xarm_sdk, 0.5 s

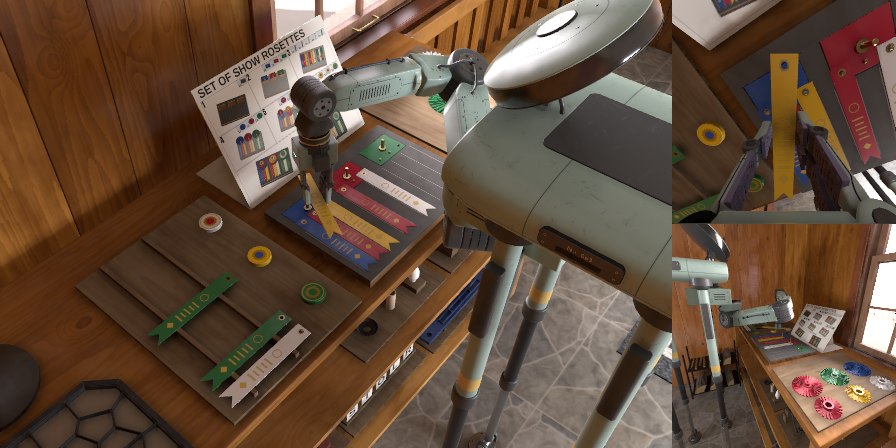R 573 61 103, -2 2 -100, -48 -88 -1, 29. Base. Camera -161 848 1132, 45 -52 -72, -76 -65 0
arm.set_servo_cartesian([572.7, 61.1, 102.6, -179.4, 1.5, -28.6])
arm.set_gripper_position(203)
base.move(0.0, 0.0, 0.0)

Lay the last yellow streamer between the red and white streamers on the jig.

arm.set_servo_cartesian([529.2, -49.4, 100.0, -179.8, 1.9, -7.0])
arm.set_gripper_position(199)
